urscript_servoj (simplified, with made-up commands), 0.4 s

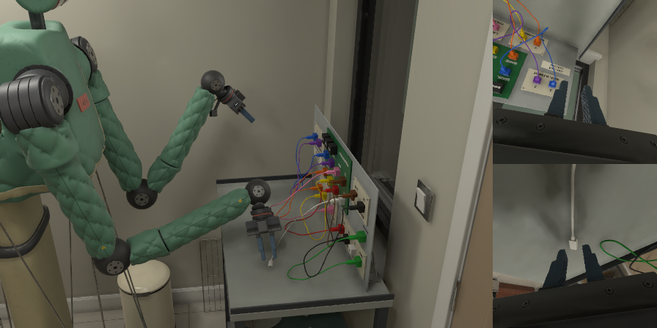R joints 9 -7 -14 99 -41 -107 101, 686 -169 34, 10 -56 -82, 98 -11 19, 25. L joints 15 -5 7 134 -10 -105 -2, 681 303 336, 65 14 -74, -21 98 0, 24. Torso joints 914. Base. Camera 501 -1434 983, 8 90 -44, 99 -10 -2
right: servoj([0.1568, -0.1182, -0.2497, 1.7261, -0.7232, -1.8757, 1.7694])
right: rq_move(196)
left: servoj([0.2658, -0.0869, 0.1164, 2.3304, -0.1728, -1.8372, -0.0289])
left: rq_move(200)
set_torso([0.914])
set_base([0.000, 0.000, 0.0000])

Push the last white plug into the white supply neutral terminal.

right: servoj([0.1535, -0.1177, -0.2423, 1.7041, -0.7185, -1.8516, 1.7803])
